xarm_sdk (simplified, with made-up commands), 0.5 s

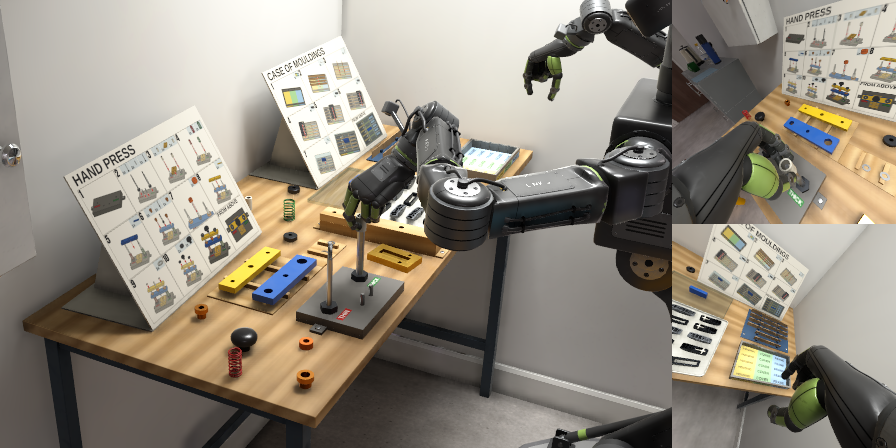R 343 -420 232, 0 1 -100, 94 -34 0, 27, tips 15 18 125, 15 76 126, 7 44 74, -10 40 66, -21 39 60. L 492 252 147, 24 -16 -96, -49 -87 3, 12, tips 15 -31 125, 24 -59 125, 6 -59 125, -10 -42 56, -22 -42 51. Base. Camera -90 1571 828, 39 -81 -43, -90 -44 2
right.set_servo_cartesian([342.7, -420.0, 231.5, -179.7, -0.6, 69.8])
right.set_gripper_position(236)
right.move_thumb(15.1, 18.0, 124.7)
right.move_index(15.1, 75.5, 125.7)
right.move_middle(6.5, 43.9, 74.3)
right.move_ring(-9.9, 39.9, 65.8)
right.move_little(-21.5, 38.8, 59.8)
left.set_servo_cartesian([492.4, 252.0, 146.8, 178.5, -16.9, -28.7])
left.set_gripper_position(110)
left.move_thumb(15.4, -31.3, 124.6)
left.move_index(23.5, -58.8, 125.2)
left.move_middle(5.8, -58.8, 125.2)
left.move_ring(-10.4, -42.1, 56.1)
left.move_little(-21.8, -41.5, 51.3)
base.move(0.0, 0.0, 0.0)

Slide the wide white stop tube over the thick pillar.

right.set_servo_cartesian([343.1, -420.0, 231.3, -179.7, -0.6, 69.8])
right.set_gripper_position(239)
right.move_thumb(15.7, 17.9, 124.5)
right.move_index(15.0, 75.8, 125.6)
right.move_middle(5.7, 43.9, 73.7)
right.move_ring(-10.1, 40.0, 65.1)
right.move_little(-20.9, 38.8, 59.1)
left.set_servo_cartesian([492.2, 251.4, 147.6, 178.3, -16.7, -28.7])
left.set_gripper_position(0)
left.move_thumb(15.4, -40.7, 122.1)
left.move_index(22.7, -54.5, 124.1)
left.move_middle(6.4, -55.0, 124.3)
left.move_ring(-10.6, -42.4, 55.8)
left.move_little(-21.3, -41.1, 51.7)
base.move(0.0, 0.1, 0.0)
